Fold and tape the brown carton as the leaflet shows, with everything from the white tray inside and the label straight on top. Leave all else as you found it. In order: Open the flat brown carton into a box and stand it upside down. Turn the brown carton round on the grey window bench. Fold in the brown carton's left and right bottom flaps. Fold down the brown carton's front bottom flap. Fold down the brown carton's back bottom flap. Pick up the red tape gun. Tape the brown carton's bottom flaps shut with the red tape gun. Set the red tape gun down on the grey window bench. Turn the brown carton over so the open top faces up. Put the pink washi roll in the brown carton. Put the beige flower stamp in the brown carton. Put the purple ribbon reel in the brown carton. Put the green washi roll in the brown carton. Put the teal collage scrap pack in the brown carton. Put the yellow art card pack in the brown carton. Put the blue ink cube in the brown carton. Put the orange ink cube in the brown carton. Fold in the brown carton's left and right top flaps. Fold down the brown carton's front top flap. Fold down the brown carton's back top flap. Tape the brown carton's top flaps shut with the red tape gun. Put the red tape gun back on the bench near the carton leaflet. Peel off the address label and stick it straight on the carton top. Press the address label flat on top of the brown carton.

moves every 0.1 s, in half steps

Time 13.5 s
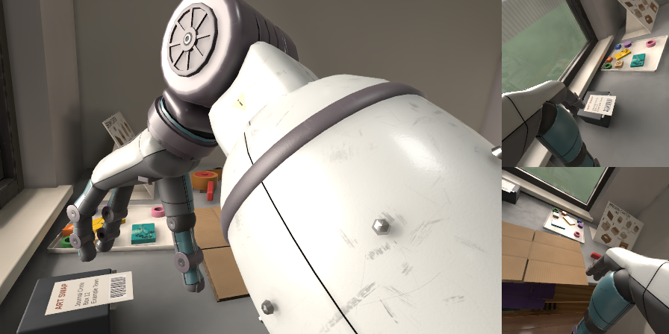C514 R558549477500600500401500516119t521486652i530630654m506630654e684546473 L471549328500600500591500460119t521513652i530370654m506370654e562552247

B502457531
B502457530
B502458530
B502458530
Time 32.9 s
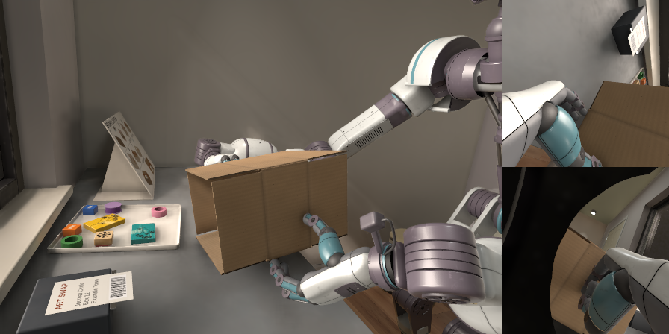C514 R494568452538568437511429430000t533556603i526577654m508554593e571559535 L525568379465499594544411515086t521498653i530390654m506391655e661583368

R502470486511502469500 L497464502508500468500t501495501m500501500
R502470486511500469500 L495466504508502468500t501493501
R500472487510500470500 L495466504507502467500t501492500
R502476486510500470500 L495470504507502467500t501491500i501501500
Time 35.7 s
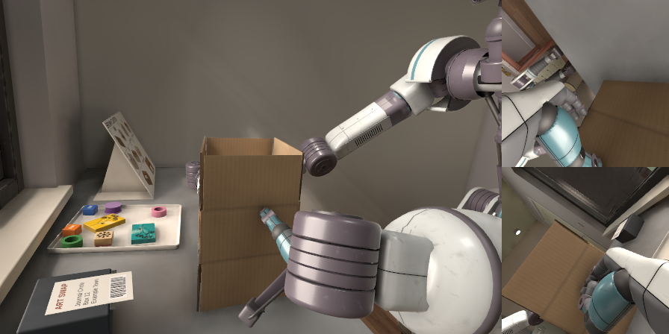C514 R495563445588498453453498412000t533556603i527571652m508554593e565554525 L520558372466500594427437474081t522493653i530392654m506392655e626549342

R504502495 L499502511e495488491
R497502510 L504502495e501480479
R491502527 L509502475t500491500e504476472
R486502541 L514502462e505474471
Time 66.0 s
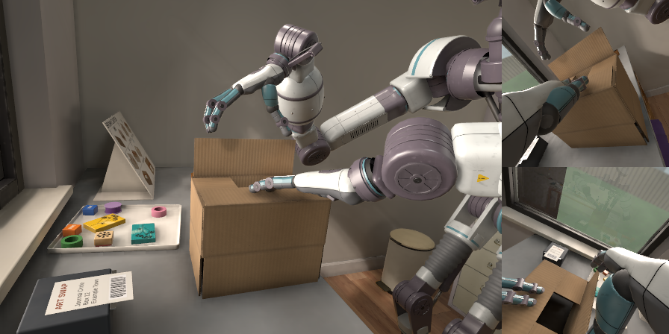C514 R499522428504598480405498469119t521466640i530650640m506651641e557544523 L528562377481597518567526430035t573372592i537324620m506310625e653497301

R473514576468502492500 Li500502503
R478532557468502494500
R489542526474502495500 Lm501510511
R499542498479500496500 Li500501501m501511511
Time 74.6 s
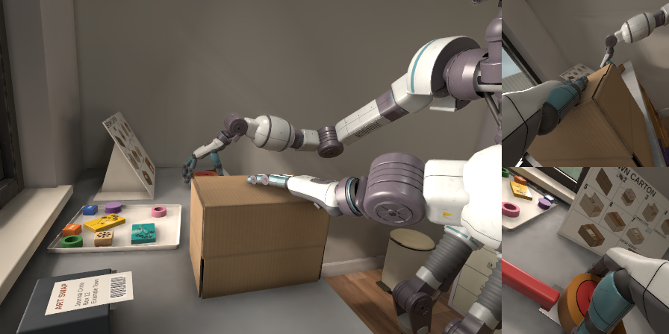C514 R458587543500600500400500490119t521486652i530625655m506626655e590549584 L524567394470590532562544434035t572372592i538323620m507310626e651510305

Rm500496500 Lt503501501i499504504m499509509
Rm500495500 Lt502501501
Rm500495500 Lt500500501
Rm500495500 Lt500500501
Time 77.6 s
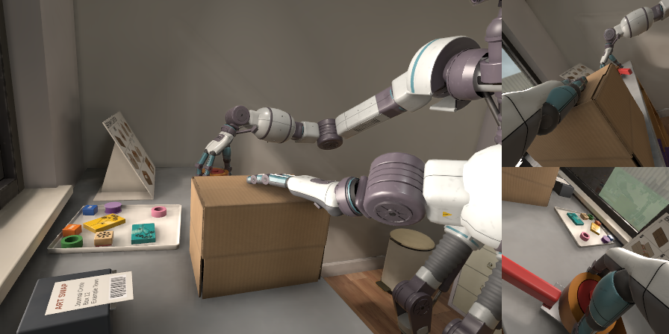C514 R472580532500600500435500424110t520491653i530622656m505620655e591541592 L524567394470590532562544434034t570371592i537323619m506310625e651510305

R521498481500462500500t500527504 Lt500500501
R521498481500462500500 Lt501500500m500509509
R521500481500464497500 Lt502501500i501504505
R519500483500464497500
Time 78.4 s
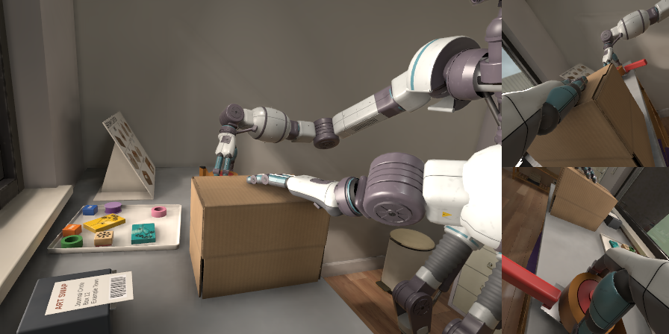C514 R481580525499600500484500401105t520494654i530622656m506619655e585540588 L524567394470590532562544434034t571372591i538323619m507311626e651510305

R521498481502464499500 Lt501501501i499504504
R521500481500464497500 Lt500501501
R519498483499464498500 Lt501501501m499508509
R519500483500464500500t501523504i498484503m501486500 Lt500501501
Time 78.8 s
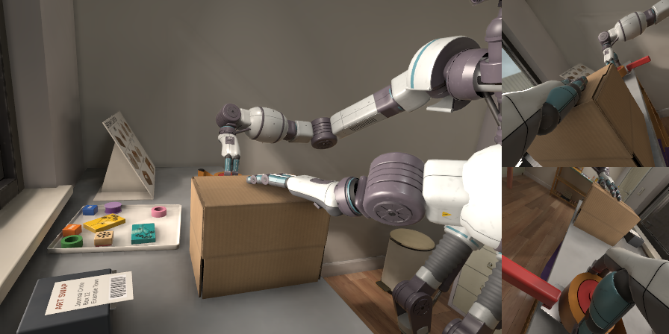C514 R486580522499600499510499401106t520494654i530622656m506619655e582540585 L524567394471590532562544434034t571372592i538323619m507310626e651510305

R519502483502466499500 Lt499500501m498508509
R518508484502472499500 Lt500501501i499504505
R513516487500478497500i498483503m501488500 Lt499500501
R507524492500486497500 Lt500501501m499509509
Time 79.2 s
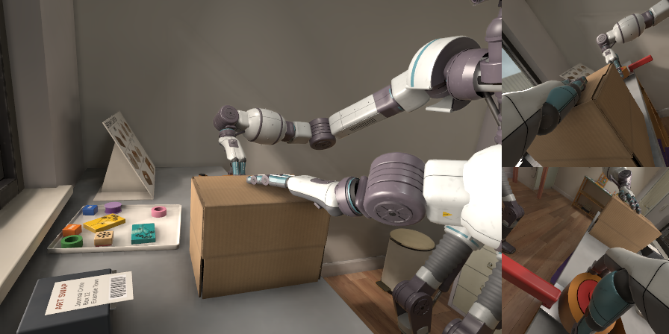C514 R490582519500600499530500404110t521490653i530623656m506619655e579540582 L524567394470590532562544434034t570371592i537323619m506310626e651510305

R502534496502492499500 Lt500500501
R500530497 Lt500501501
R499514498 Lt501501501
Lt502502500
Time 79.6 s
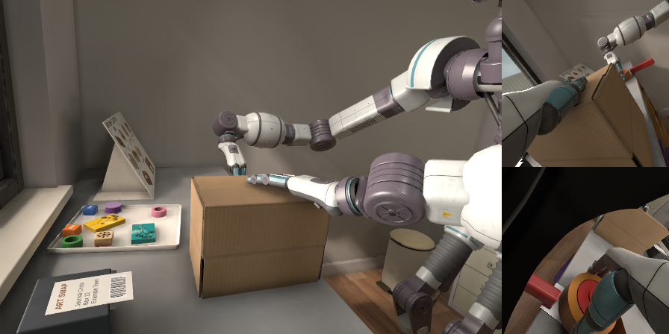C514 R490587518500600500532500405110t521490653i530622656m505619655e579542580 L524567394470590532561544434034t570371592i537323620m506311626e651510305

Lt501501501i500504504
Rt499524504i499485503 Lt500500501
R499502498t500512503i499493502m501494500 Lt502501501
Rt500499500i500499500m500500501 Lt499500501
Rt500499500i500499500m500501500 Lt500501500
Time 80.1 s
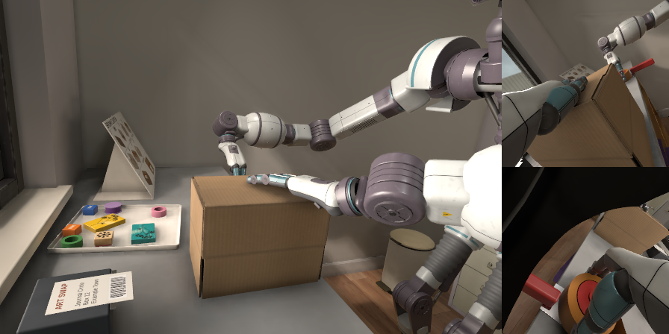C514 R490587518500600500532500405113t521488652i530624655m505618656e579542580 L524567394470590532562544434034t570371592i537323619m506311626e651510305

Rt500501500i500499500m500502500 Lt499500501
Rt500502501i500501500m500502500 Lt500501500m499508509
Ri500503499m500503499
Rt500498499i500512496m500506500 Lt499500501i500503504
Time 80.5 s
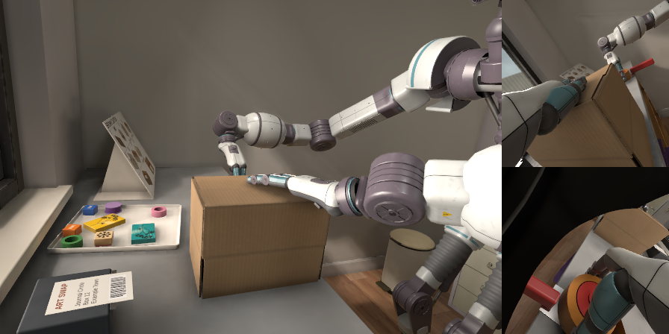C514 R490587518500600500532500405116t521485651i530623656m505621656e579542580 L524567394470590532562544434034t569371591i537323619m506310626e651510305

Rt500494497i500514494m500514497 Lt501500501
Rt500493496i500517492 Lm499508508
Rt500497498i500510495m500508497 Lt498500501
Ri500505497 Lt496500501
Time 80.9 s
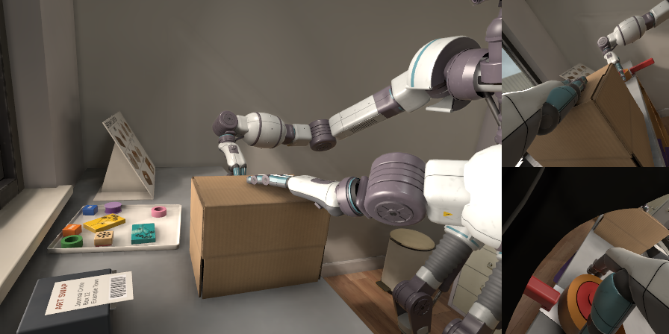C514 R490587518500600500532500405119t521480649i530634652m505633653e579542580 L524567394470590532562544434034t570371592i537322619m506310626e651510305

Rt500502501
Lt496499501m500509509
Lt497499501
R497488500 Lt497499501
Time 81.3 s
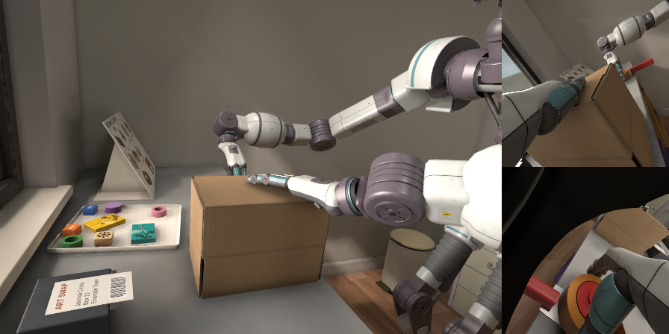C514 R490587518500600500532500405119t521481649i529633652m505635652e579542580 L524567394470590532561544434033t567370592i537322619m506310625e651510305

R497466500 Lt498500501i501503504
R497450500 Lt499500501
R497448500 Lt500501500i501504504
R497462500 Li501507507
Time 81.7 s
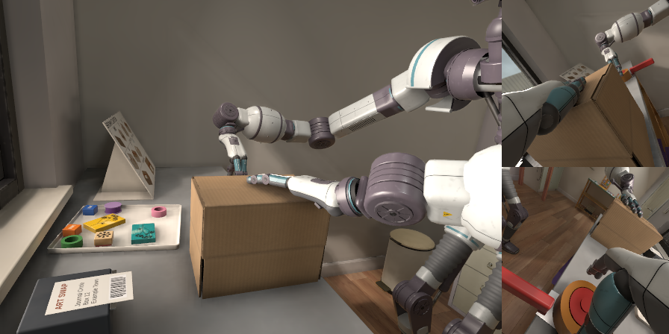C514 R490578518500600500532500405119t521481649i529633652m505635652e578539582 L524567394470590532562544434033t567370592i537322619m506310625e651510305

R497482500 Li501506506
Lt499500501i500503503
Li500503503
Lt498499501
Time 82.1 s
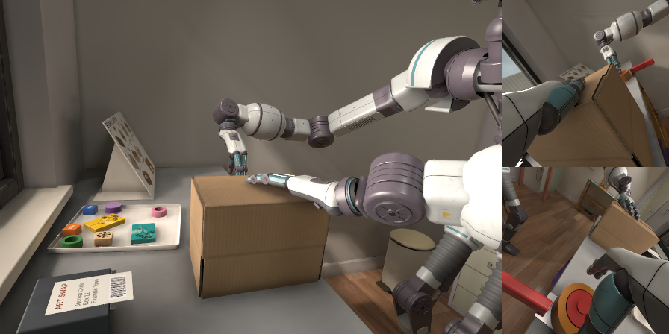C514 R490575518500600500532500405119t521481649i529633652m505635652e578538582 L524567394470590532562544434033t566370592i538323619m506311626e651510305

Re499482511 Lm500508509
Re495464524
Re493454530 Lt501501501
Re493454530 Lt502502500
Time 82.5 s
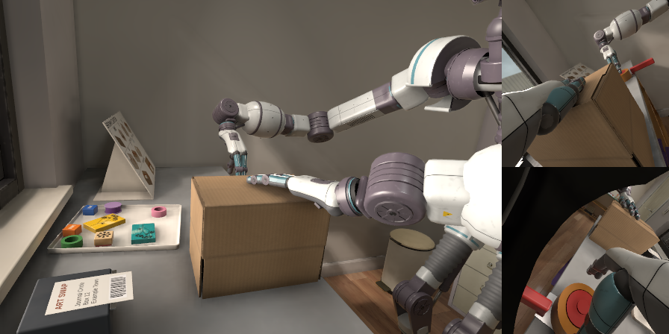C514 R490575518500600501532501405119t521481649i529633652m505635652e577532586 L524567394470590532562544434033t566370592i538322619m506310625e651510305

Re494452528 Lt503502500i500504504
Re493452523 Lt501501501
Re491454522 Lt500500501i499504504
Re495464516 Lt499500501
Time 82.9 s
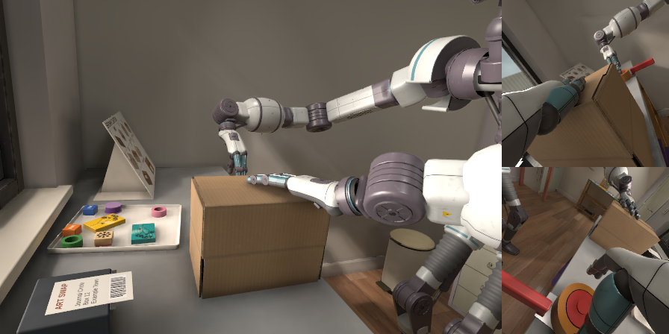C514 R490575518500600501531501405119t521481649i529633652m505635652e575522591 L524567394470590532562544435033t566370592i538323619m507310626e651510305

Lt498500501i499504505m499509510
Li499505505
hold
Lt499500501i499504504m499508508
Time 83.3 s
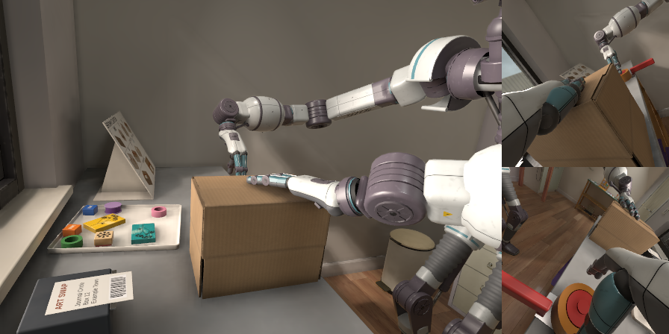C514 R490575518500600500531500405119t521481649i529633652m505635652e575520592 L524567394470590532562544435033t565370592i537323619m506310626e651510305

Li499505506m499507508
R506502505497500500500t500502501i500495502m501498501
R531504521493500498500t500506503i500491502m501494502 L501522494i500505506m500508508
R556508537488502494500t500509504i500489502m500491503 L502524493492500493500i500504505m500510510
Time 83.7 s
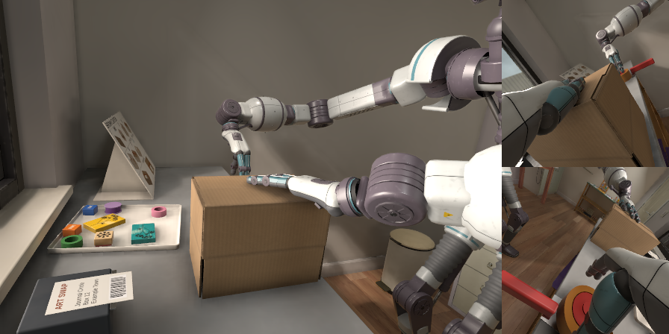C514 R495575521501600497531497405119t521484651i529625655m506631653e577519595 L524567394470590532561544434033t565370592i537323620m506310626e651510305

R567508544485504494500t500511503i501490501m500489502 L502526493m500509509
R570508545485504494500t500511502i501491500m500490501e564466567 L502528493m500508508
R569508543485504494500t500508501i500490500m500490500e562456564 L502530493
R559508538487504493500t500508500i500490500m500490500 L502532493t500500501
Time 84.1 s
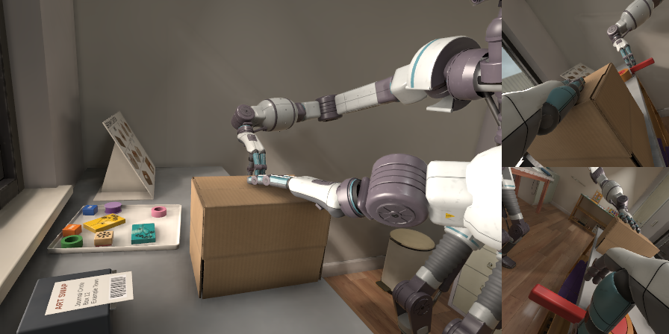C514 R510577530504599487528486405097t521497654i530612655m506618655e591513608 L524568394470590532562544435033t565370592i537322619m506310625e652510305

R533504523t500509500i500490500m500489500 Li501505505m500509509
R508504507496500498500t500509500i500490500m500489500 Lt501501500
Rt500509500i500490500m500489500 Lt502501500m501510510
Rt500509500i500490500m500489500 L501530494t504502500
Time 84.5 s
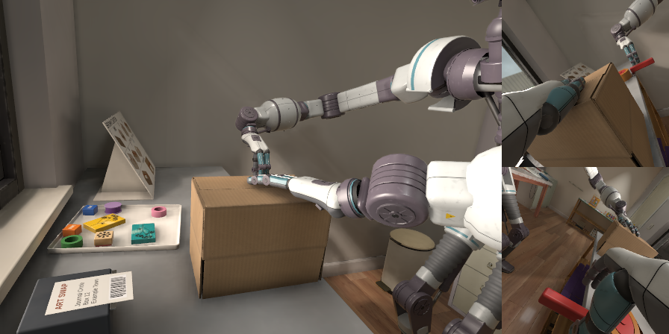C514 R512577532505599484528483405072t521509654i530599655m506603655e595510612 L524568394470590532562544435034t566370591i538322618m507310624e652510305

Rt500508500i500496500m500489500 Lt501501501i500506506
Rt500508499i500496499m500495499
R500500500t500509499m500495499 Li500506507m500510511
Rt500499500i500497500m500498500
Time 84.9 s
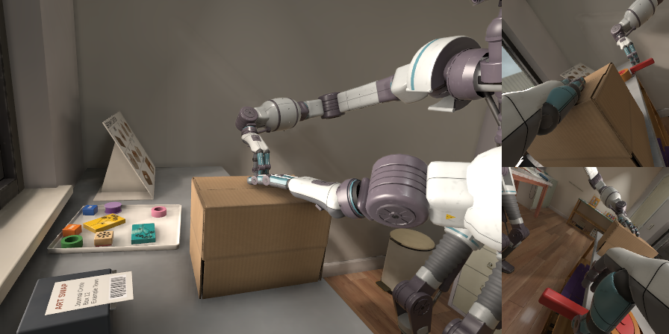C514 R513577532506599484528483405054t521519653i530594654m506595654e595510612 L524568393470590532562544435034t566370592i538322618m507310625e652511305

Rt500506500i500493500m500495500 Lt500500501m500511511
Rt500501500i500500501m500499500 Lm500511511
Rt500501500i500501500
Rt500501500i500499500m500499500 Lt502501500m500511512
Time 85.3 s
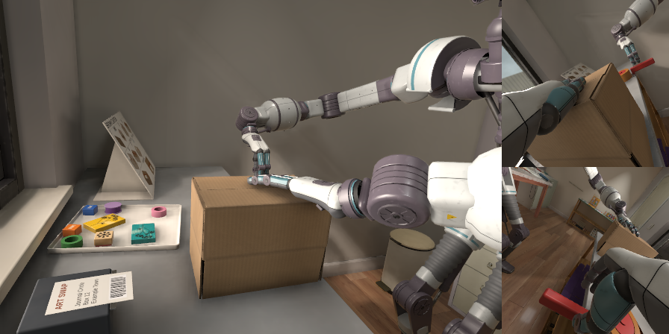C514 R513577532505599484528483405052t521520653i530592655m506593654e595510612 L524568394470590532562544435033t567370592i537322619m506310625e652510305

R496520498t500504500i500494500m500495500 L500526497t503502500i500507507
R496542498502502499500t500508500i500491500m500492500 L500522497
R498558497t500510500i500489500m500490500 L502520496t504502500i500506507
R498558497t500511500i500489500m500490500 L503520498t502501501i500506507
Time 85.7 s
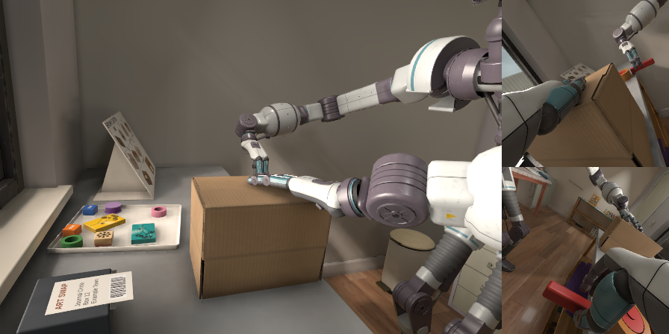C514 R512585532506599484527483405033t521529653i530581655m506583654e594513611 L524567393470590532562544435034t567371591i538323620m507311626e652510305

R498558497t500511500i500494500m500494500 L503520498t502501501
R499558498t500507500i500496500m500495500
R499560498t500500499i500498499m499500500 L502520496t500500501
R499560498t501508498i500492498m500495499e497522487 Lt499500501i500505506e486480498
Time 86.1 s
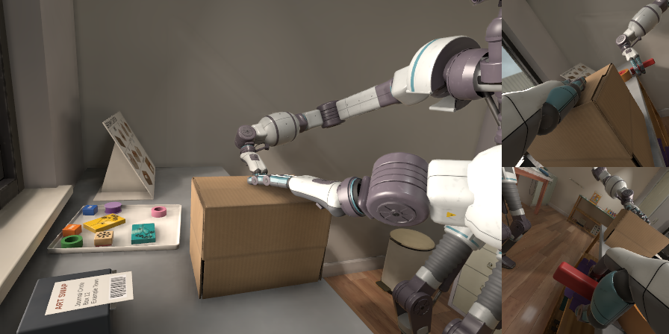C514 R512596531506599484527483405020t522536653i530575655m506578654e594520608 L524567393470590532562544435033t567371592i538323620m506311627e652510305

R499558498t501518495i500488496m500493498 Lm500510510
R499556498t500500501i500502500m500499500 Li500505505
R499542498t499497502i500506502m500501501 Li500506506
R500520500t500496501i500504501m500501500 Lm500510509
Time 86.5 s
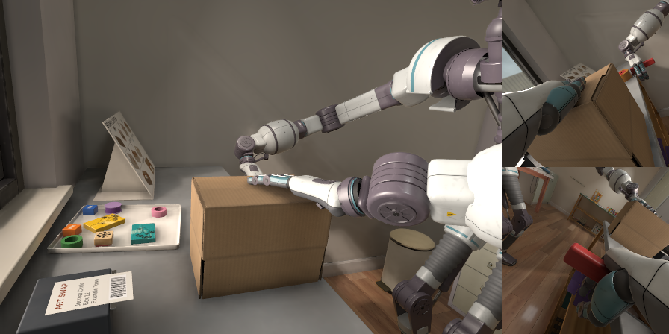C514 R512607531506599484527483405013t522541653i530574654m506575654e593525605 L524567393470590532562544435033t567370592i537324621m506311627e652509305

Rt500499501i500503501m500501501 Li500505505m500509509
Ri500501500 Li500504504
R499502498t499494500i500496500m500497500
Rt498483500i500486494m501486493 Li501504504
Rt496476501i501486494m501486493
